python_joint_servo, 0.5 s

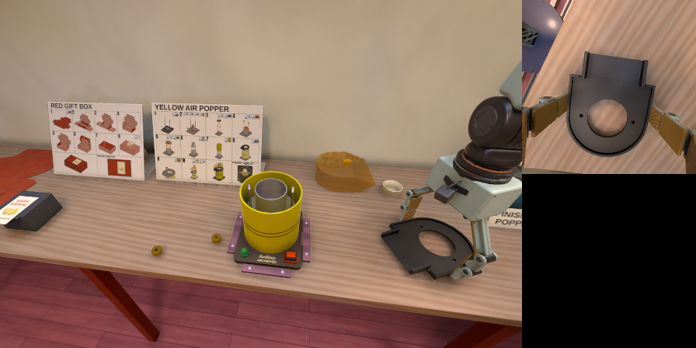R joints 1 38 129 0 13 -113, 619 -10 16, 0 0 -100, 93 37 0, 158. Torso joints 52. Base. Camera 202 349 545, 77 13 -62, 14 -99 -3
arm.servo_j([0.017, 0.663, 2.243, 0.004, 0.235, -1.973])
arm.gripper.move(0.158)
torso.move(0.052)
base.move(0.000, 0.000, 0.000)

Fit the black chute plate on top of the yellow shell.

arm.servo_j([-0.081, 0.510, 2.214, -0.002, 0.419, -2.103])
arm.gripper.move(0.149)
